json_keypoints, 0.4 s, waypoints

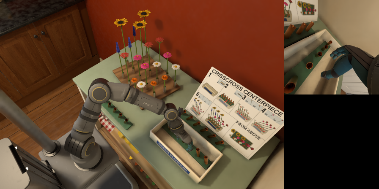R 446 -282 92, 1 0 -100, 1 -100 0, 56, tips 13 5 104, 18 74 105, 3 74 105. Base. Camera 55 -422 1017, 38 44 -81, 75 -67 -1
{"arm": {"points": [445.4, -282.1, 211.5, 445.7, -243.7, 91.6, 446.5, -320.1, 91.5], "thumb": [12.7, 4.6, 104.3], "index": [17.5, 73.6, 105.3], "middle": [3.3, 73.7, 104.9]}, "base": [0.0, 0.0, 0.000]}

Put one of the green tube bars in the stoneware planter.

{"arm": {"points": [448.4, -281.8, 141.5, 452.4, -243.9, 21.6, 445.8, -319.6, 21.5], "thumb": [12.3, 4.6, 104.3], "index": [17.6, 74.0, 105.3], "middle": [3.2, 73.5, 104.9]}}
